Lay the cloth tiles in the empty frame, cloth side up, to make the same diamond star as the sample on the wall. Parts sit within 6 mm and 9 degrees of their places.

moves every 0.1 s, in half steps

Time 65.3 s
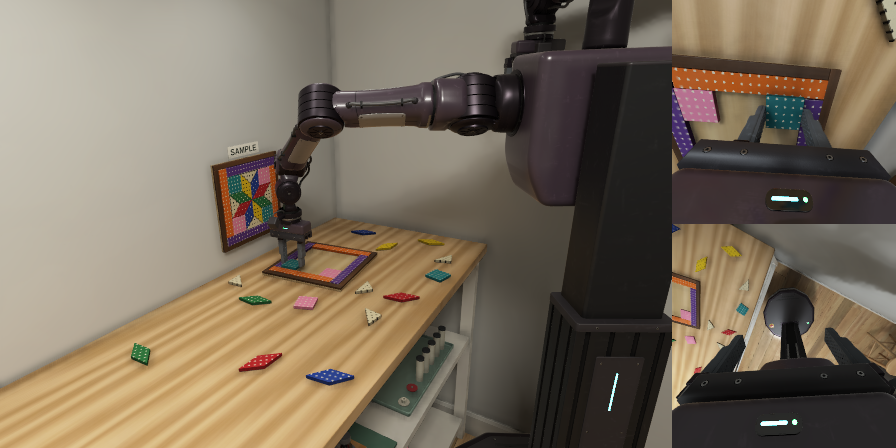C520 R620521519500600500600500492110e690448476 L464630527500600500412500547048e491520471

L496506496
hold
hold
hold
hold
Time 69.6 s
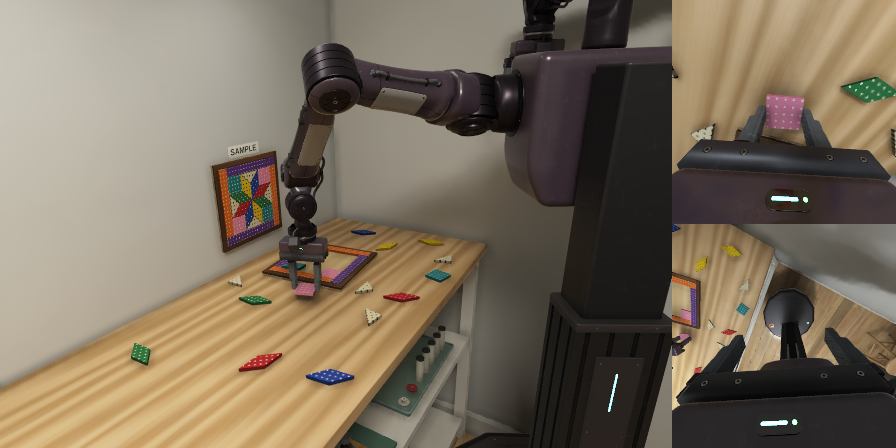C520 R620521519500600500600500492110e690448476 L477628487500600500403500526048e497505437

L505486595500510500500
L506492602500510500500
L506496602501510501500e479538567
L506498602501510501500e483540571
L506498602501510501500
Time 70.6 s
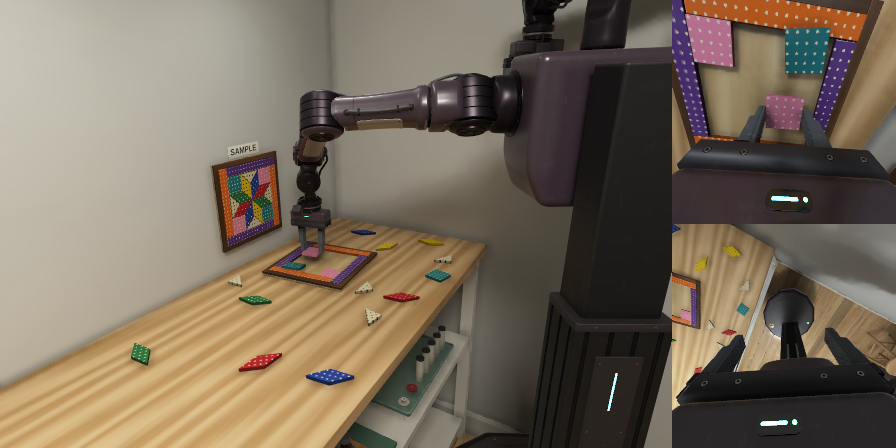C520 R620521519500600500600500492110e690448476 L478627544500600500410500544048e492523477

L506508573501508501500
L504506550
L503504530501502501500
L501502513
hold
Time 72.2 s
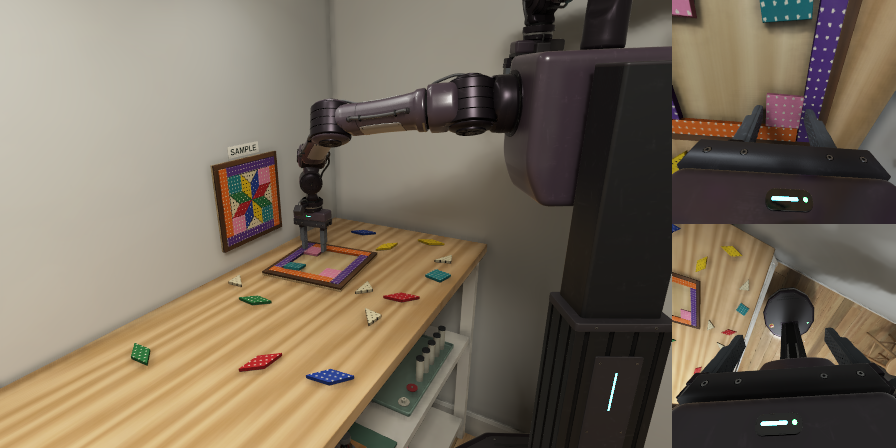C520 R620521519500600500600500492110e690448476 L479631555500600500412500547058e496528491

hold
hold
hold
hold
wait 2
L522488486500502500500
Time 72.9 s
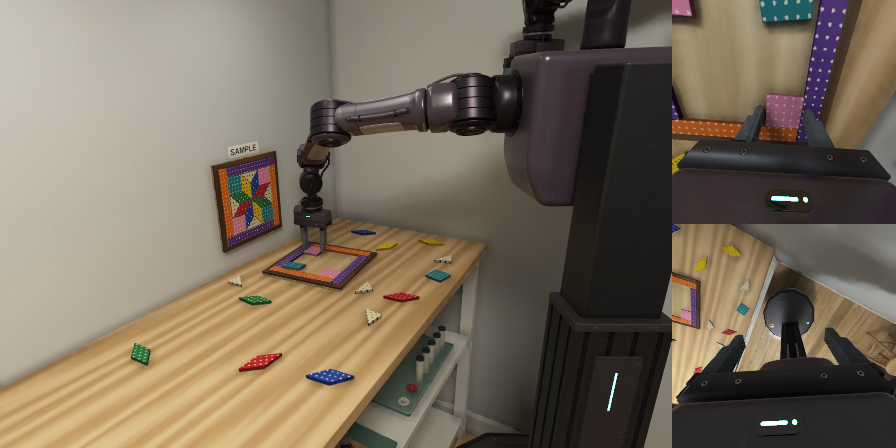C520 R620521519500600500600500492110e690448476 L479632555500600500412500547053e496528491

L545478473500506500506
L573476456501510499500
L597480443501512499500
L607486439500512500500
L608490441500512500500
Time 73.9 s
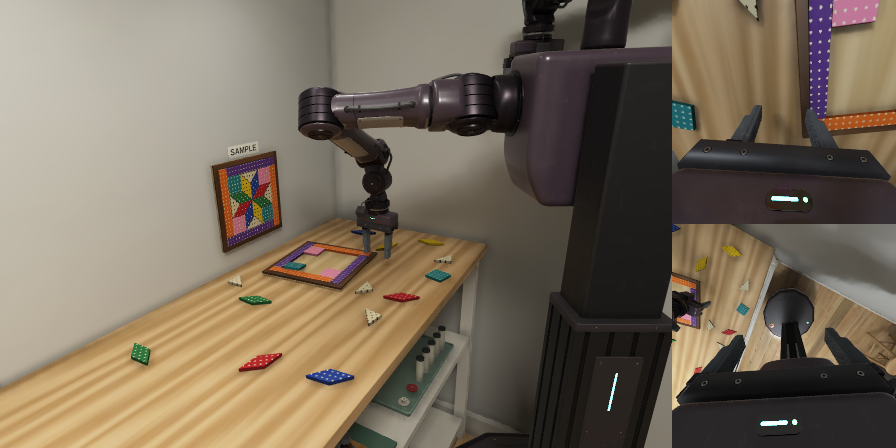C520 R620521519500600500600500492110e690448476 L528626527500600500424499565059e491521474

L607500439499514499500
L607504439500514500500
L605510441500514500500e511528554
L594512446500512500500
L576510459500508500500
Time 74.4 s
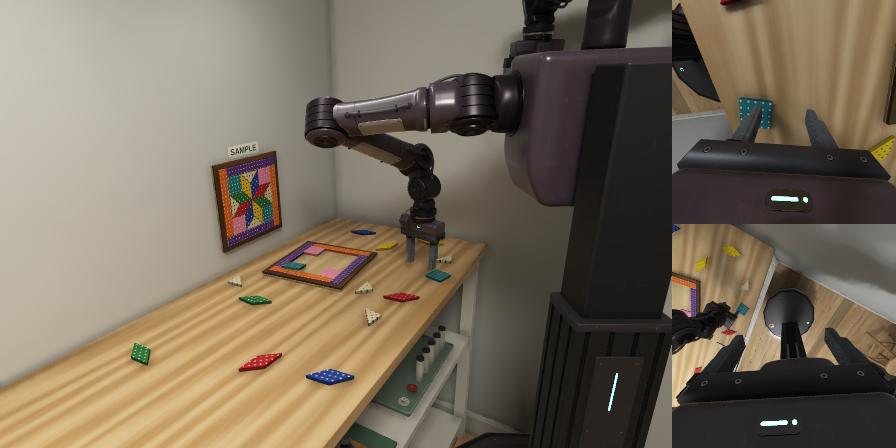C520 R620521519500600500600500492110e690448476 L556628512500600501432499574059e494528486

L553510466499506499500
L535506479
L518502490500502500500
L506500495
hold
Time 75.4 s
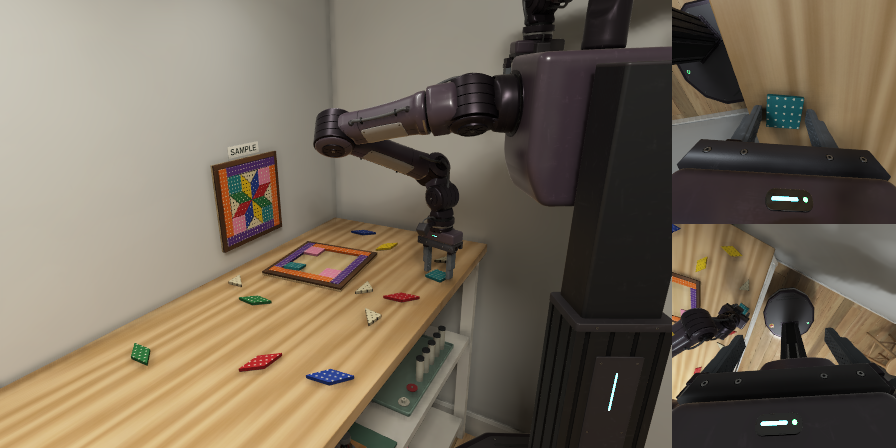C520 R620521519500600500600500492110e690448476 L565633508500600500435500576059e498534493

L501506499
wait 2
L501498499500500500460
L501498499500500500460
L501498499500500500460
hold
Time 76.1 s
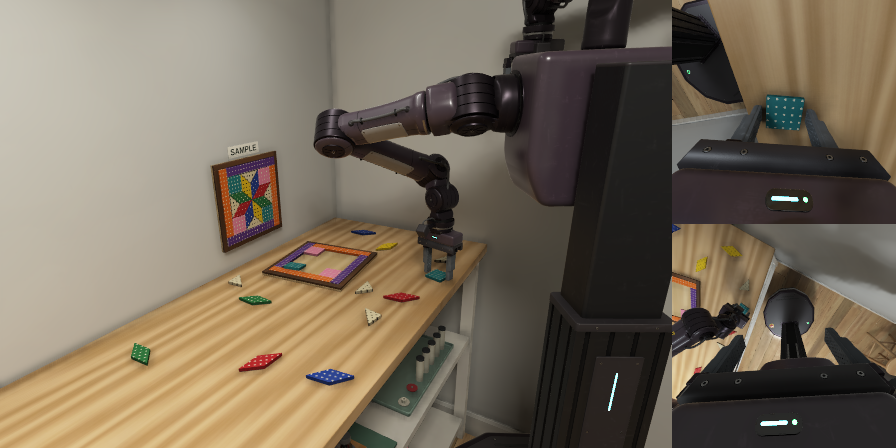C520 R620521519500600500600500492110e690448476 L565634508500600500435500576059e498534493

hold
L501500499500500500460
L501500499500500500490
L500500497500500500490
L499492499500500500490
L496478501
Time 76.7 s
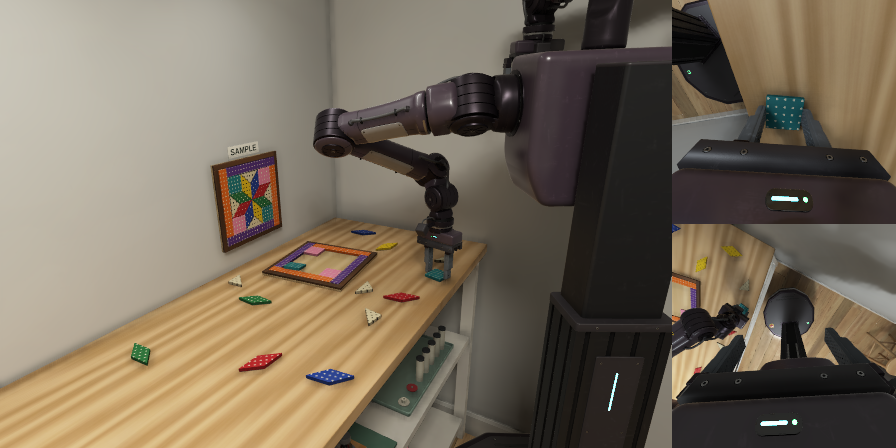C520 R620521519500600500600500492110e690448476 L564633508500600500435501576048e498534493

L484470509500496500500
L464470519501492501500
L440476532501488501500
L418484544500486500500
L408490550500484500500
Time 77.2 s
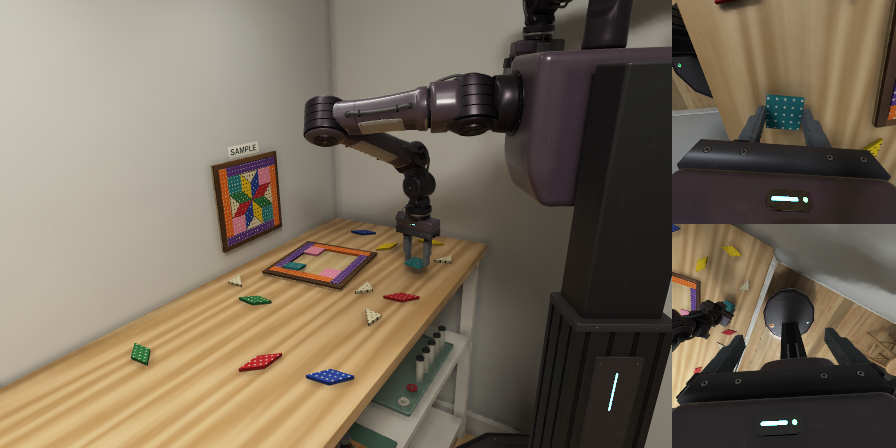C520 R620521519500600500600500492110e690448476 L549627517500600500428500569048e493526482

L406494551500484500500
L405498550500484500500
L406498551501482501500
L406500551501482501500
L405502550501484501500
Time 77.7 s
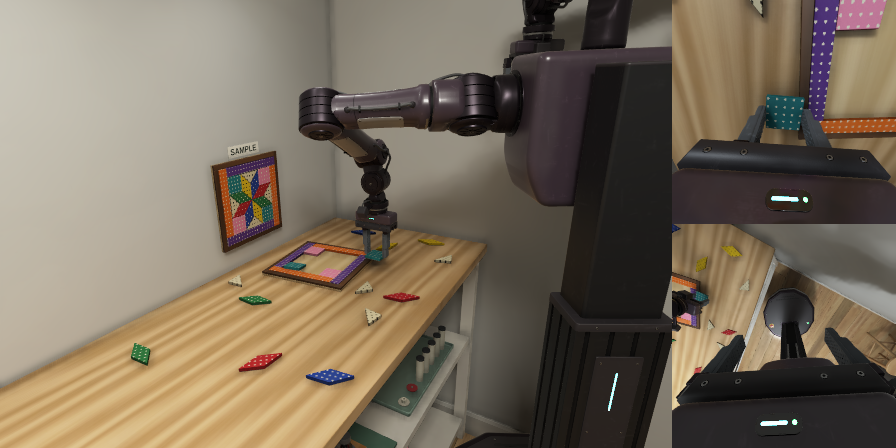C520 R620521519500600500600500492110e690448476 L522627531500600500417500556048e491522474

L412504546501484501500
L424508541501486501500
L442510531500490500500
L462506518500494500500
L481502509501496501500
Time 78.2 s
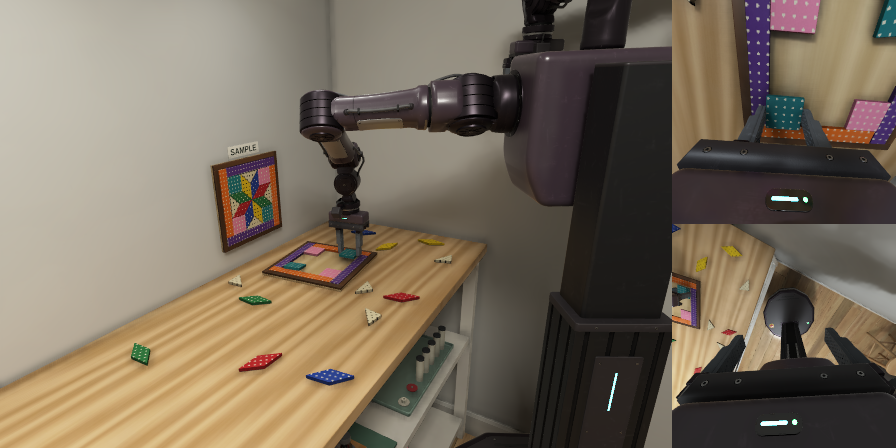C520 R620521519500600500600500492110e690448476 L506629540501600500412501548048e492523477

hold
hold
hold
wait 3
L503498500
hold
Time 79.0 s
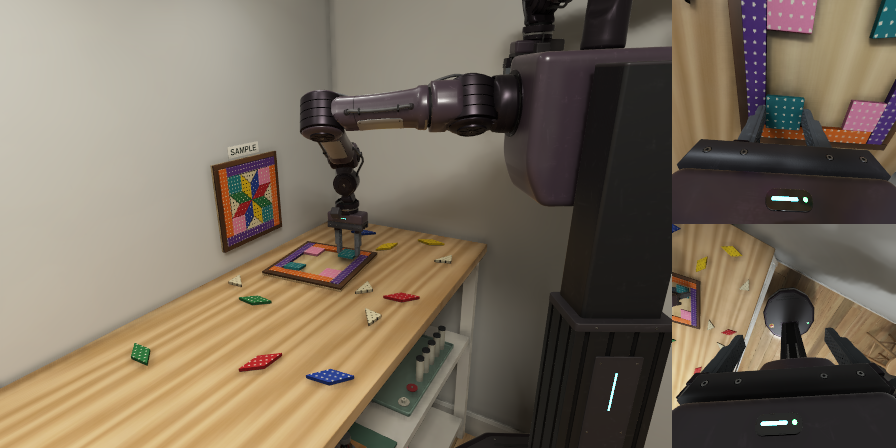C520 R620521519500600500600500492110e690448476 L505629540500600500412500548048e492523477

hold
hold
L501502499
L501504499
L500506497
L501508499500498500500
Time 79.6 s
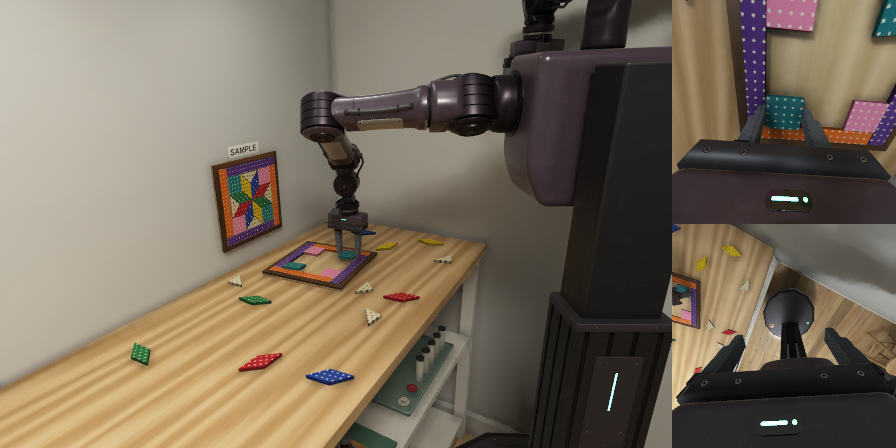C520 R620521519500600500600500492110e690448476 L505630541500600500412500547048e492523478

L507506499
L510502499500500500510
L507500499500500500505
L506498500
hold
hold
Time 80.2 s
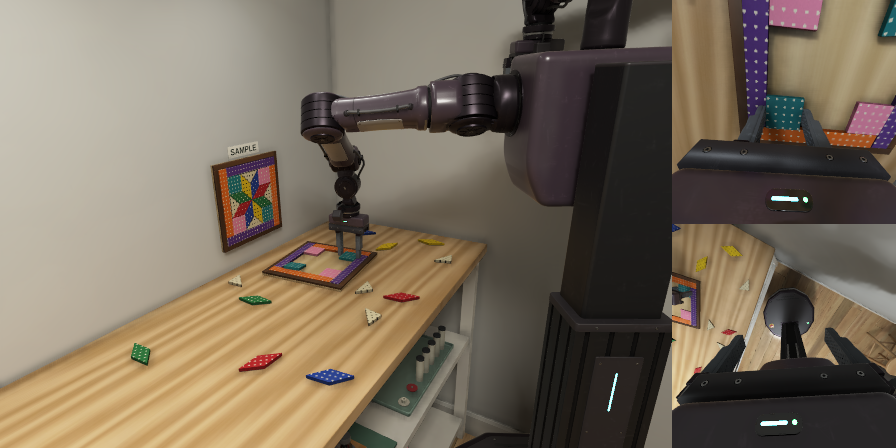C520 R620521519500600500600500492110e690448476 L506632541500600500412500547048e492524479

hold
hold
hold
hold
hold
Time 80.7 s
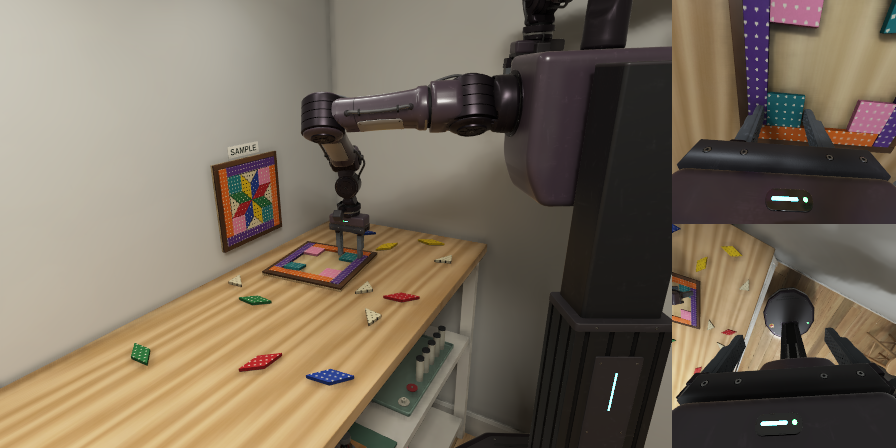C520 R620521519500600500600500492110e690448476 L506632541500600500412500547053e492524479

hold
L505488479500502500500
L508478455500504500491
L513476427500504500500
L518480406500504500500
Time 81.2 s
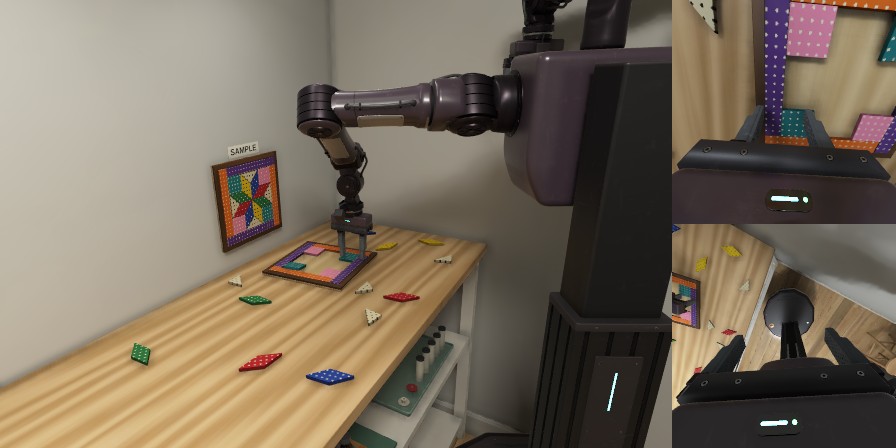C520 R620521519500600500600500492110e690448476 L508628530500600500413500549053e491520471

L521486398500504500500e497468425
L520492399500506500500e503472425
L518502400500506500500e507468430
L518510400500504500500e511468437
L518512412500504500500e513474451
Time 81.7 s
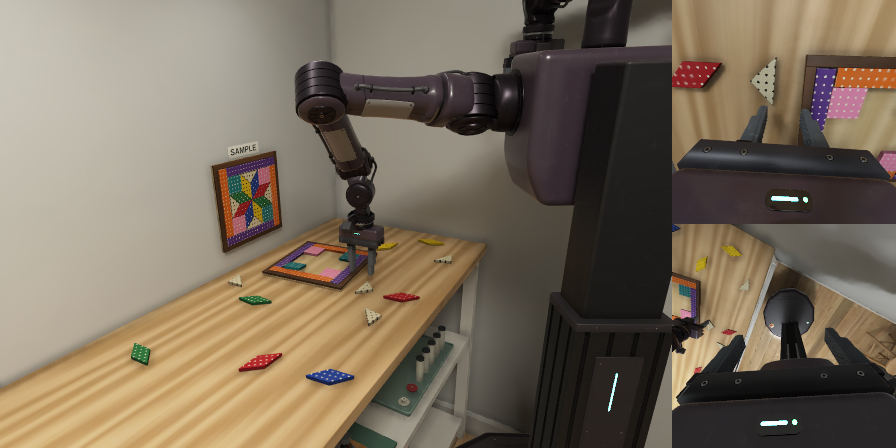C520 R620521519500600500600500492110e690448477 L513628502500600500415500553044e492511451

L516512424499504499500
L510508445
L506504468500502500500
L504502483
hold
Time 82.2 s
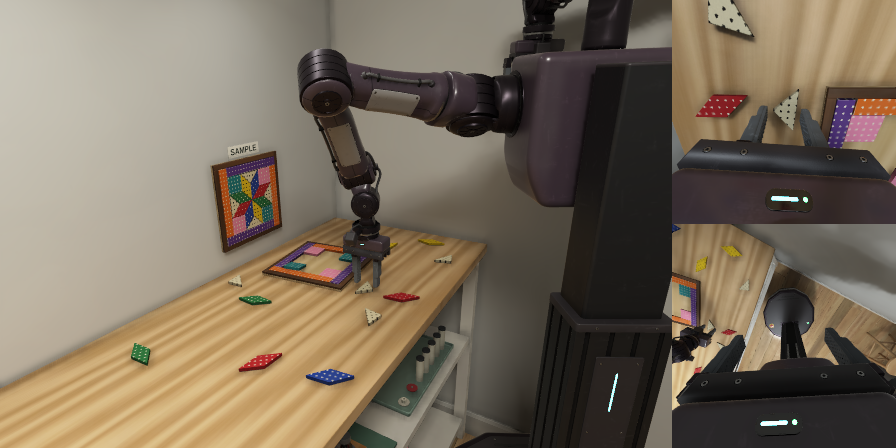C520 R620521519500600500600500492110e690448476 L515630492500600500416500555044e494506445

hold
hold
L501508501
L503516503
L504518502
L501514501
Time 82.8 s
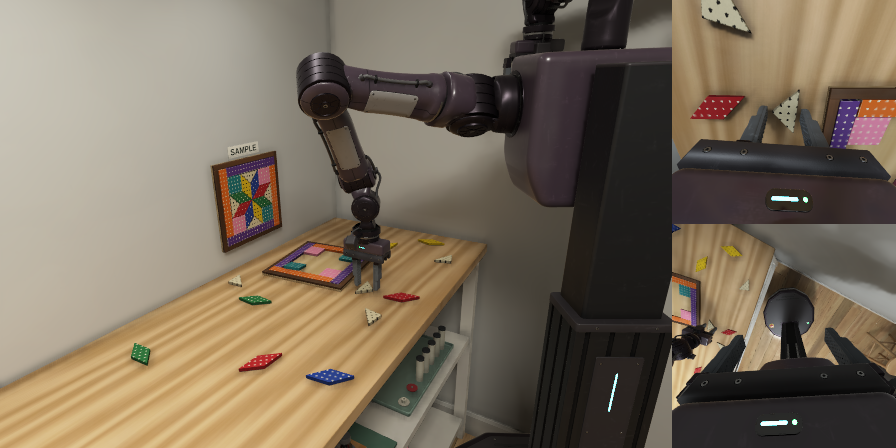C520 R620521519500600500600500492110e690448476 L515633493500600500416500555044e494508448

hold
hold
L503498497500500500460
L503498497500500500460
L501498499500500500460
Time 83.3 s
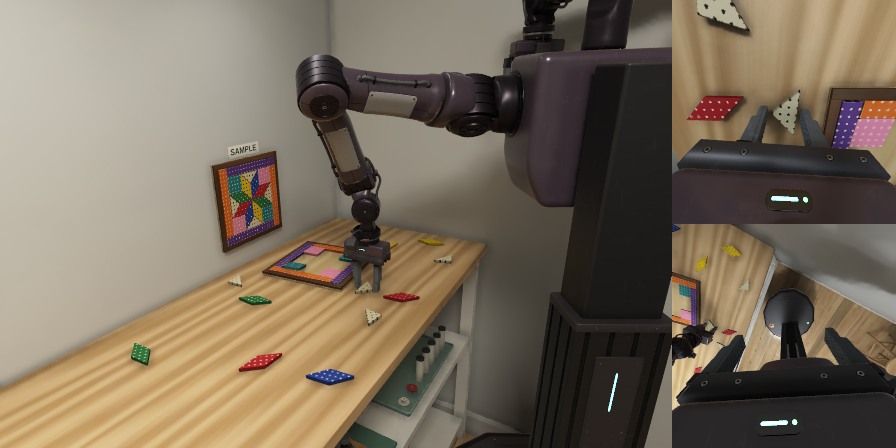C520 R620521519500600500600500492110e690448476 L515634493500600500416500555044e493508449

hold
L501500499500500500463
hold
L501496499
L500484500
L494472505
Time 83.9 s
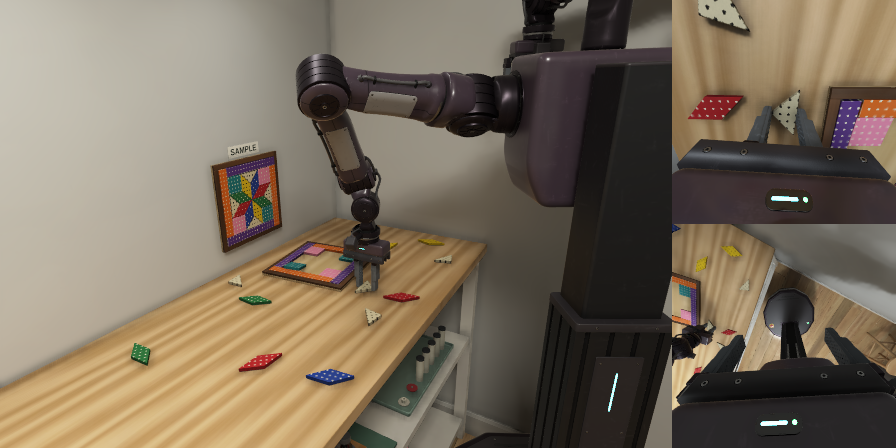C520 R620521519500600500600500492110e690448476 L515633493500600499416501555033e494508448

L480470523501498501500
L464474540501496501500
L446480559500496500500
L434486573
L430494578500496500500
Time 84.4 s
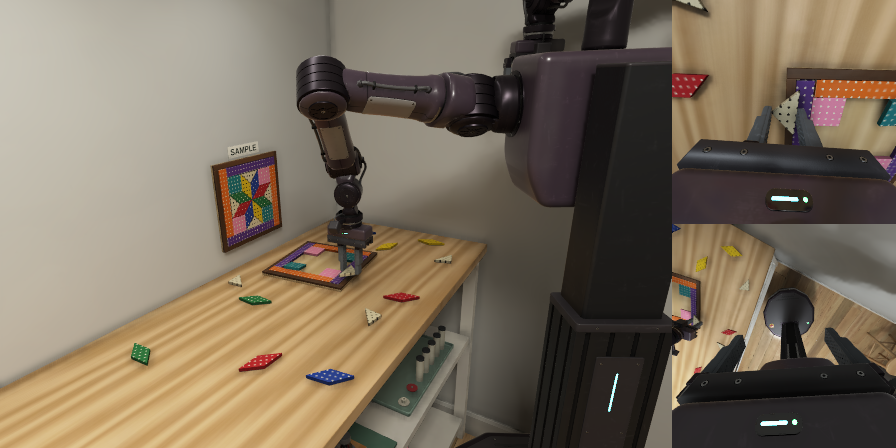C520 R620521519500600500600500492110e690448476 L503627506500600500415500553033e493509450

L429498580
L429498577501496501500
L431496575501496501500
L429498577501496501500
L431502575501496501500
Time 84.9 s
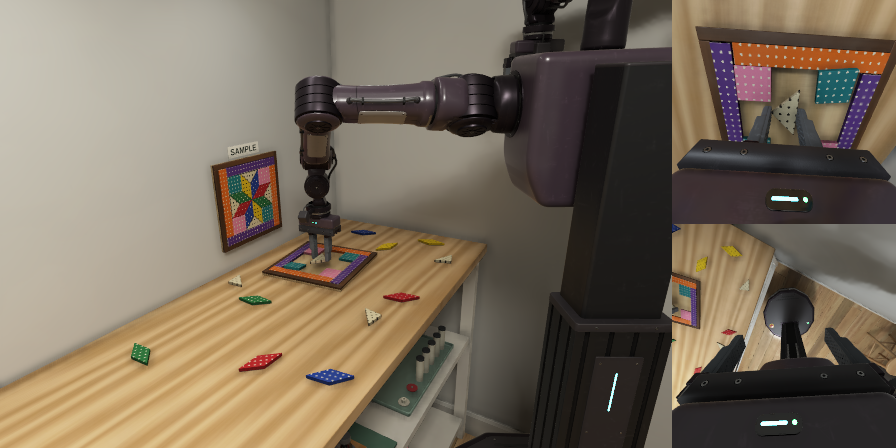C520 R620521519500600500600500492110e690448476 L483627528501600500413501549033e491517466

L440508567500496503500
L449510557
L464508538500498500500
L479504521
L491500508
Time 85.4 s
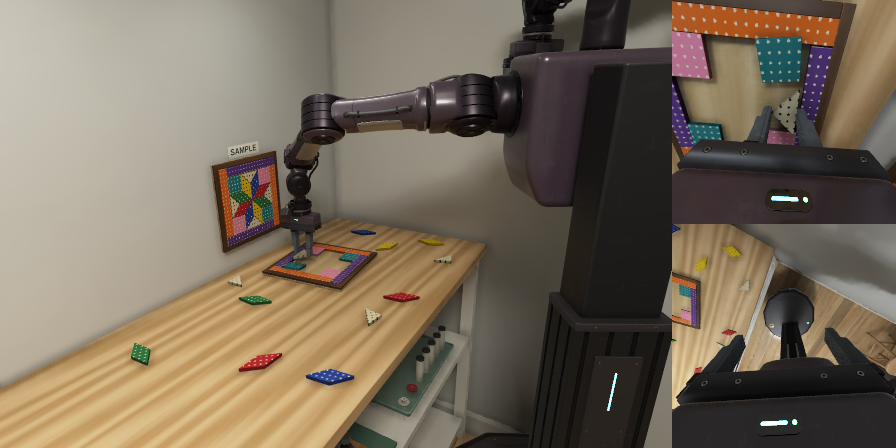C520 R620521519500600500600500492110e690448476 L471629542501600500412501547033e493525480

hold
hold
hold
L502496496
L502492496
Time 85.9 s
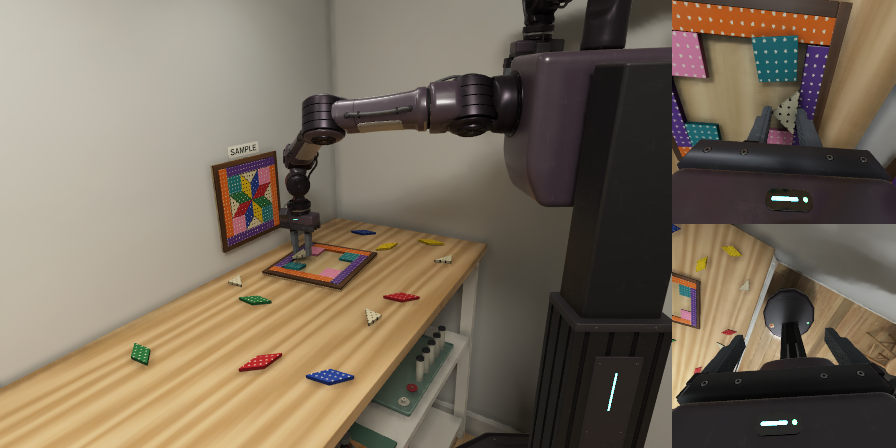C520 R620521519500600500600500492110e690448476 L470629542501600500412501547033e493525480

L500492494
L500496494
L500502494
L500504497
hold
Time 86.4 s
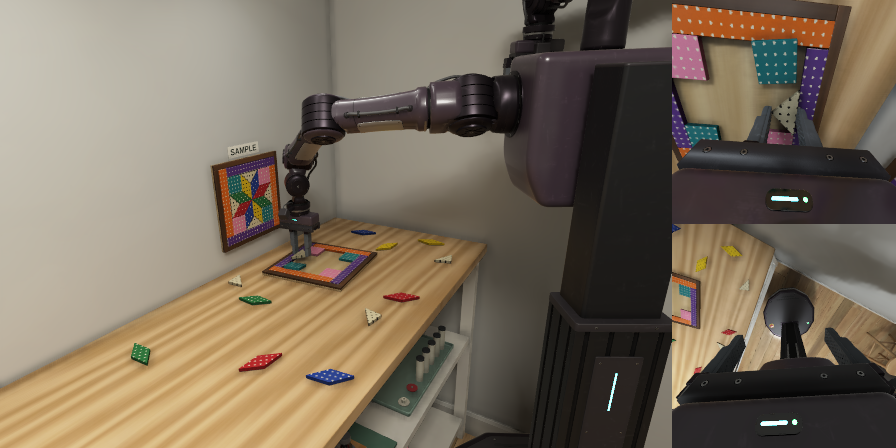C520 R620521519500600500600500492110e690448476 L470629542501600500412501547033e493525480

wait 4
L502496496
hold
hold
L503498497
hold
hold
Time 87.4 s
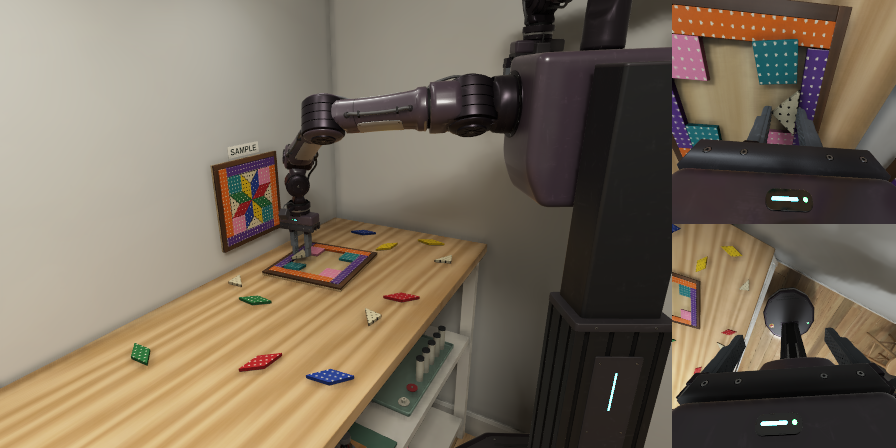C520 R620521519500600500600500492110e690448476 L470629541501600500412501547033e493525480

L503500500
L503502500
L503506500
L503508500
L501506499
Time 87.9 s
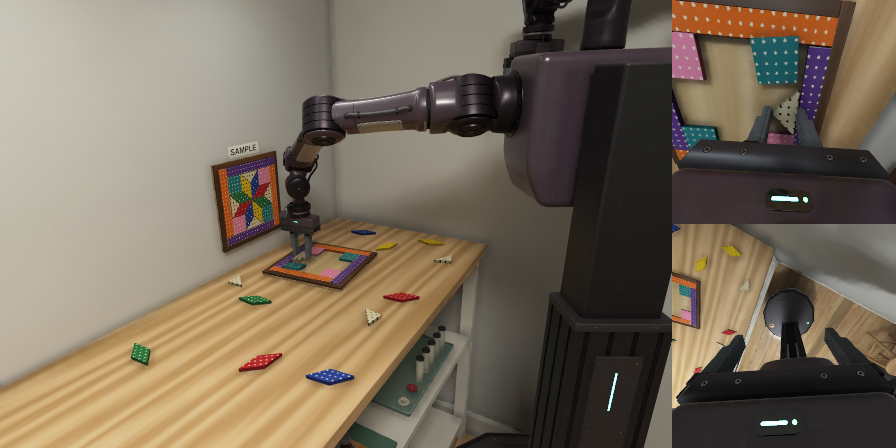C520 R620521519500600500600500492110e690448476 L470631542501600500412501547033e493525481

L499502501501500501510
L499498501501500501505
hold
hold
hold
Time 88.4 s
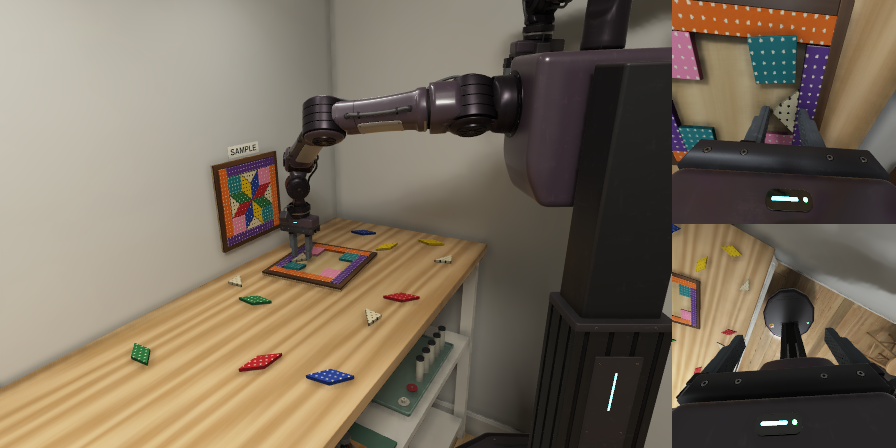C520 R620521519500600500600500492110e690448476 L470631542500600500412500547038e493526481

hold
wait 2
L502488493500512500500
L499478487500526500521
L497476481500540500500
L498480477500552500500
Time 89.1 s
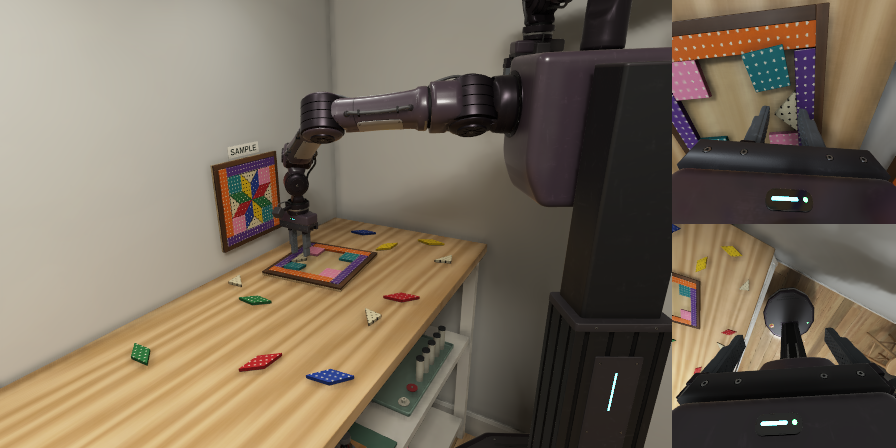C520 R620521519500600500600500492110e690448476 L469628540500600500425500566040e492524478

L497486476500558500500
L496490474500560500500
L497494476500560500500
L497496476500558500500
L497498476500558500500
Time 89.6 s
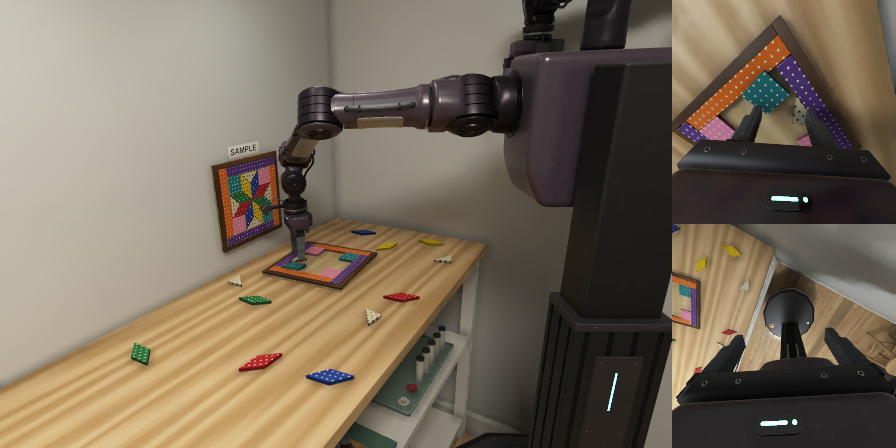C520 R620521519500600500600500492110e690448476 L468626533500600500472500596059e491521473

L496498474500560500500
L496498474500560500500
L497498476500558500500
L497498479500552500500
L498498483500542500500
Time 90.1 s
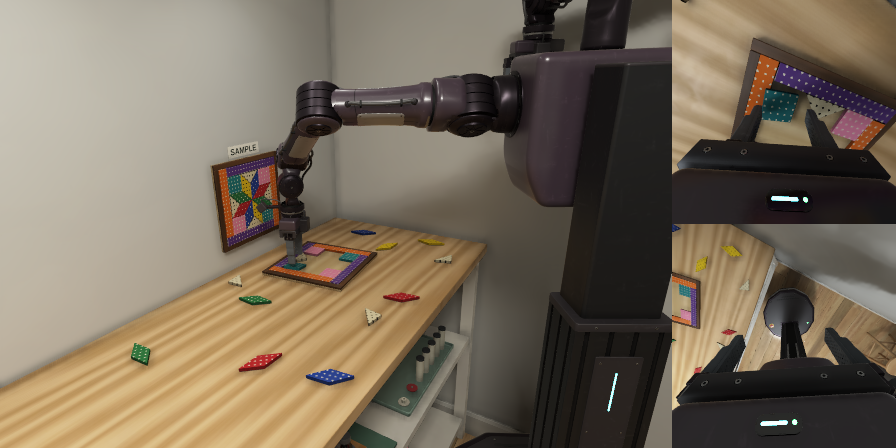C520 R620521519500600500600500492110e690448476 L466626527500600500525500597059e491518469

L499498487500530500500
L501498489500518500500
L502498493500508500500
hold
hold
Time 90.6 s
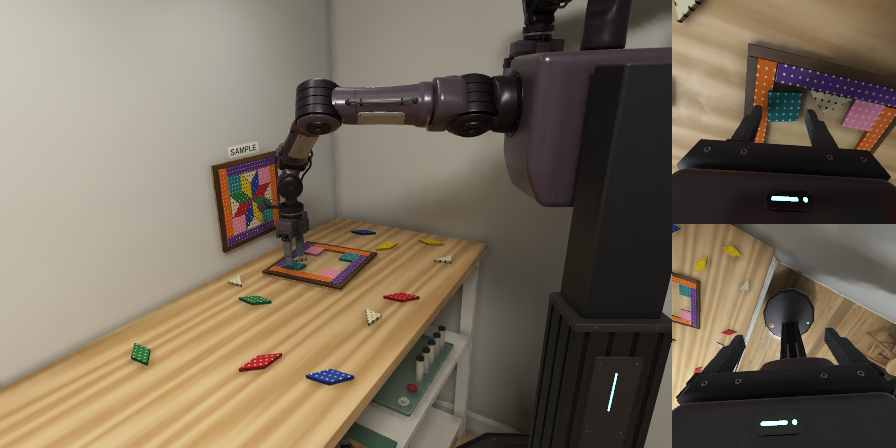C520 R620521519500600500600500492110e690448476 L466626526500600499536501593059e491517468

L501498499496500504500
L501500499490502507500
L503502500485502508500
L501504499484500509500
L503504500485500508500
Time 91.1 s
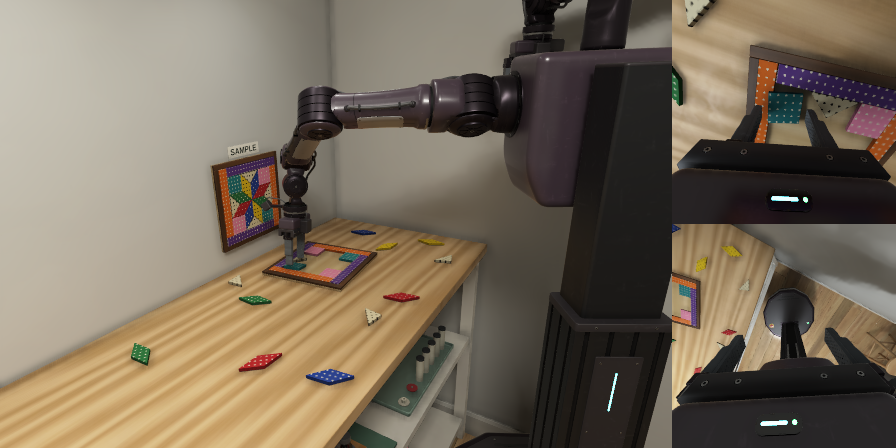C520 R620521519500600500600500492110e690448476 L466628526494599488536513592059e491521473

L501504499487500506500
L500508497
L500512494
L502512493
L502510496
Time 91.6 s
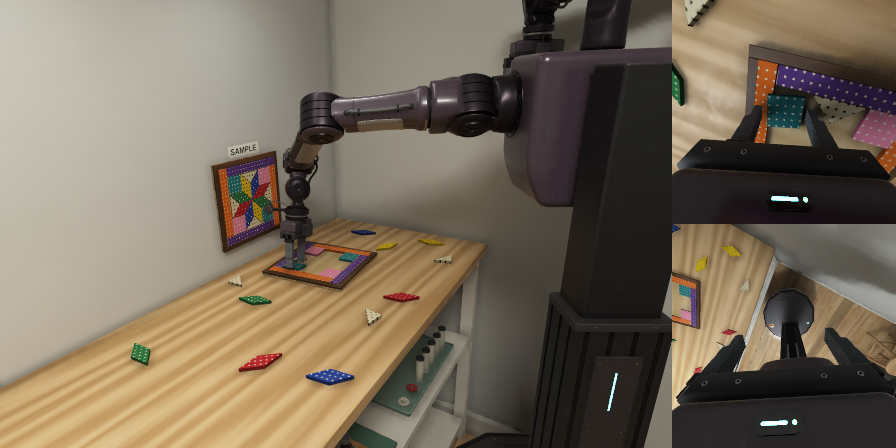C520 R620521519500600500600500492110e690448476 L466631526492598484536518591059e492524477

L500504497
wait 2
L503498497500500500460
L503498497500500500460
L501498499500500500460
hold
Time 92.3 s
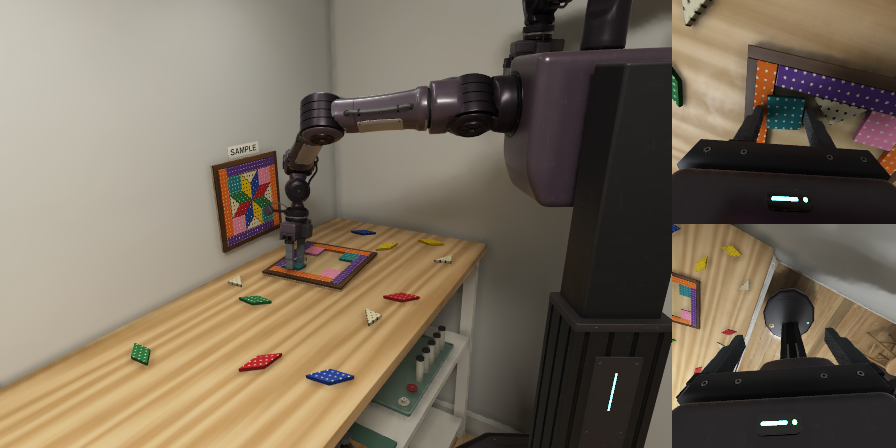C520 R620521519500600500600500492110e690448476 L466631526492598484536518591049e492524477

L501498499500500500460
L503498497500500500490
L503496497500500500490
L501488499500500500490
L500482497
L500482497507500499500
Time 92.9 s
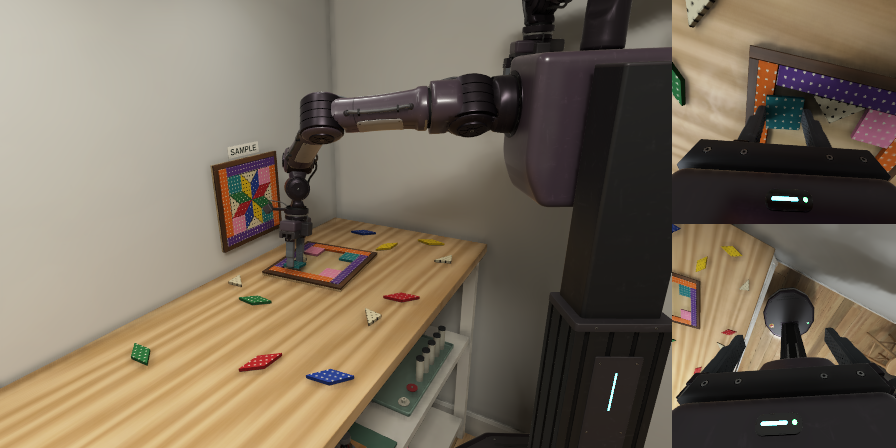C520 R620521519500600500600500492110e690448476 L466629526492598483536518591048e492524477

L501486499513500494500
L503486497516500491500
L503486497517500492500
L503488497516500494500
L503490497510500493500
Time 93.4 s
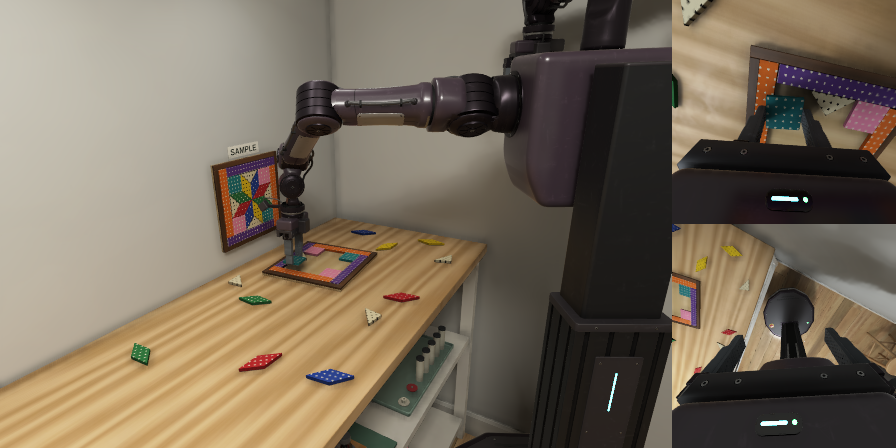C520 R620521519500600500600500492110e690448476 L466626526498600497537503593048e491518468

L501494499507500496500
hold
hold
hold
L501502501500504500500
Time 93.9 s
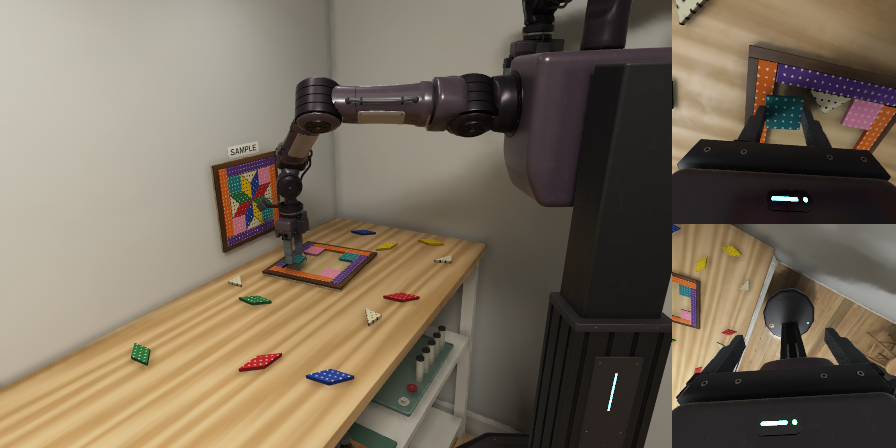C520 R620521519500600500600500492110e690448476 L466626526500600500537500593048e491517467

L501506504500508500500
L501510507500512500500
L500510506500514500500
L501508504500512500500
L500504503
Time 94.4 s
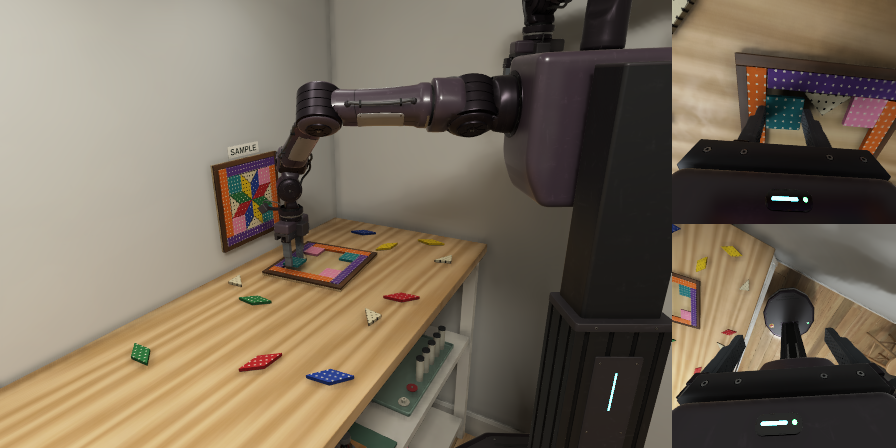C520 R620521519500600500600500492110e690448476 L466629528500600500547500588048e491519470

L500502500500502500500
L501500499500502500500
L503498497
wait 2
L501500499
L500502497
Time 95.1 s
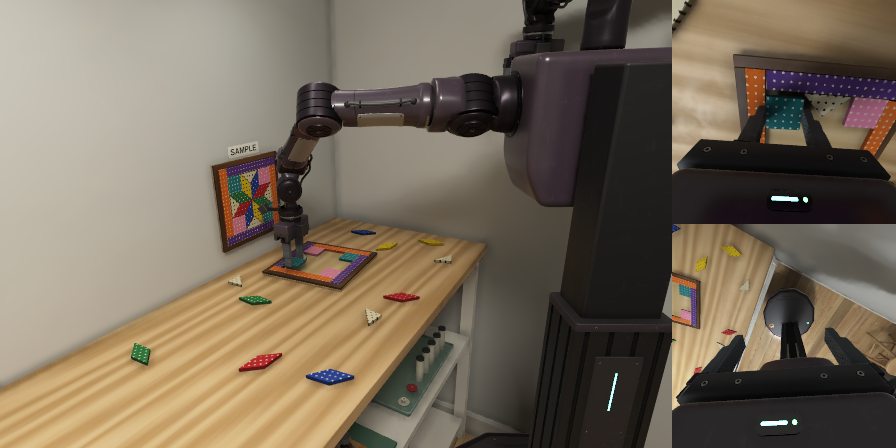C520 R620521519500600500600500492110e690448476 L465629528500600500548500588048e491519470

L500506497
L500508497
L497506497
L493502498501500501510
L495498497501500501505
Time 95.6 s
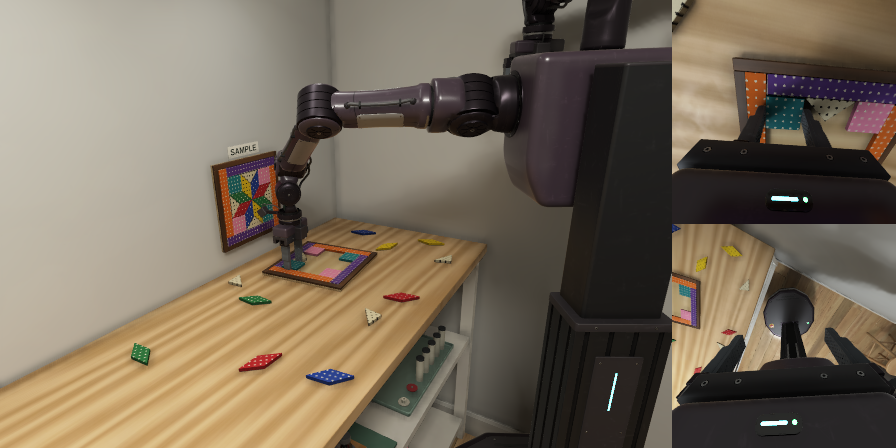C520 R620521519500600500600500492110e690448476 L464631528500600500548500588048e491520471

hold
hold
hold
hold
hold
hold
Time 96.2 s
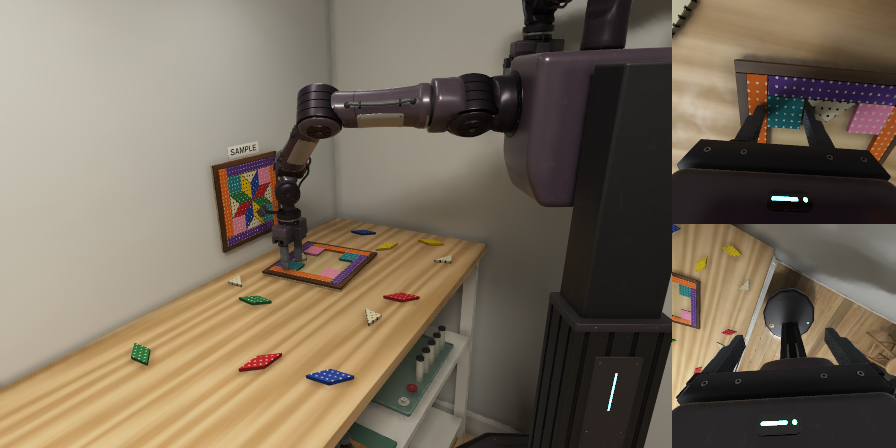C520 R620521519500600500600500492110e690448476 L464631528500600500548500588053e491520471

L514488485500488500500
L526478466500474500491
L540476446500456500500
L552480429500442500500
L558486424500436500500e506466438
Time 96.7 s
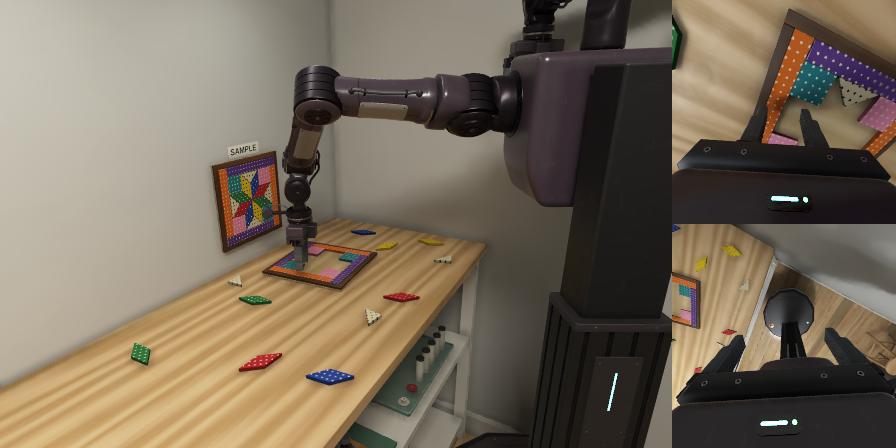C520 R620521519500600500600500492110e690448476 L473627515499600500512500599044e491512461

L558492424500434500500
L559496425500434500500
L558498424499434499500
L558498424499434499500
L558498424500434500500e520480444
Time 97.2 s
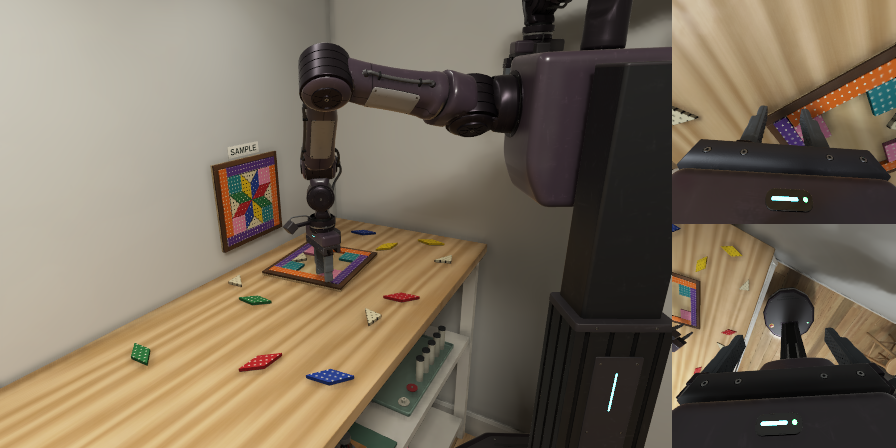C520 R620521519500600500600500492110e690448476 L489626495500600499452500587044e495504445

L558498424500434500500e523484442
L558498424501434499500
L557498422500434500500
L558500424500436500500
L558506424500436500500e533488449
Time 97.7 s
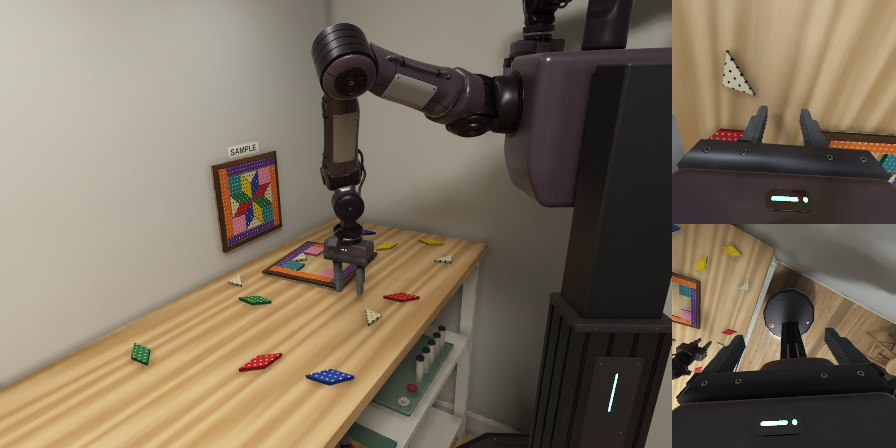C520 R620521519500600500600500492110e690448476 L505627474500600500410500543044e503498429

L558510427500436500500e528486462
L552512435500444500500e513474494
L541512444499452499500e502472511
L529510461500466497500e499482514
L517506474500480500500e498488510
